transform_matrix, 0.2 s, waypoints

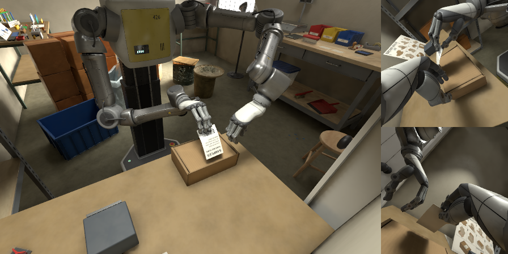R 601 8 182, 82 -6 -57, 57 -4 82, 0, tips 18 45 134, 24 58 135, 6 58 135, -11 54 131. L 649 127 140, 0 0 -100, 0 100 0, 35, tips 14 -25 134, 25 -76 136, 7 -76 136, -11 -77 131. Base. Camera 1011 -331 618, -65 43 -63, 53 85 3
right matrix: 0.076 0.572 0.817 0.601 0.997 -0.045 -0.062 0.008 0.001 0.819 -0.574 0.182; gripper: 0.000; thumb: 0.018 0.045 0.134; index: 0.024 0.058 0.135; middle: 0.006 0.058 0.135; ring: -0.011 0.054 0.131
left matrix: -1.000 0.005 -0.001 0.649 0.005 1.000 0.000 0.127 0.001 0.000 -1.000 0.140; gripper: 0.035; thumb: 0.014 -0.025 0.134; index: 0.025 -0.076 0.136; middle: 0.007 -0.076 0.136; ring: -0.011 -0.077 0.131
base: 0.000 0.000 0.000

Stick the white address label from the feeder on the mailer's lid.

right matrix: 0.076 0.573 0.816 0.601 0.997 -0.046 -0.061 0.008 0.003 0.819 -0.574 0.182; thumb: 0.014 0.053 0.132; index: 0.024 0.053 0.133; middle: 0.006 0.056 0.134
left matrix: -1.000 0.004 -0.002 0.649 0.004 1.000 0.000 0.128 0.002 -0.001 -1.000 0.139; index: 0.025 -0.077 0.136
